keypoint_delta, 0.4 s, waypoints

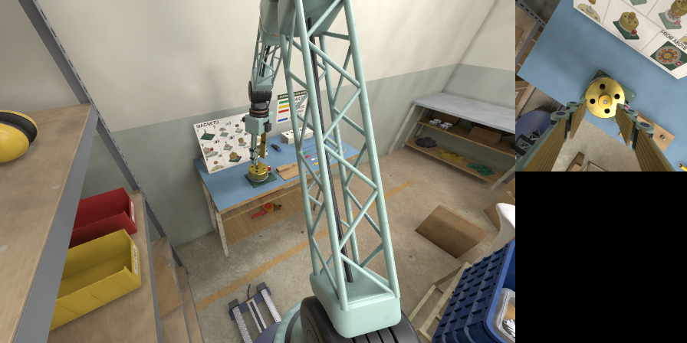R 6 580 819, 0 100 -1, 57 1 82, 63. Base. Camera 745, 0 64 77, 100 0 0

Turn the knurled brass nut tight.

R509433454491499486510500513 B500500500
